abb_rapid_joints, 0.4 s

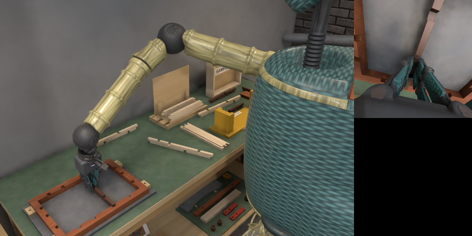R joints 104 -4 58 86 -82 -60 -78, 709 248 44, 16 -4 -99, 25 97 0, 12. Torso joints 656. Base. Camera -78 879 876, 46 -73 -51, -85 -52 -2
MoveAbsJ [103.9,-4.3,57.9,86.2,-82.0,-60.3,-78.5], vmax, fine, tool0;
g_MoveTo 11.5;
Set_torso [656.0];
Set_base [0.0,0.0,0.0];

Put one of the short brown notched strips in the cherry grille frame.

MoveAbsJ [103.5,-4.6,57.9,85.7,-82.1,-60.5,-78.6], vmax, fine, tool0;
g_MoveTo 0.0;
Set_base [-0.1,0.0,0.0];
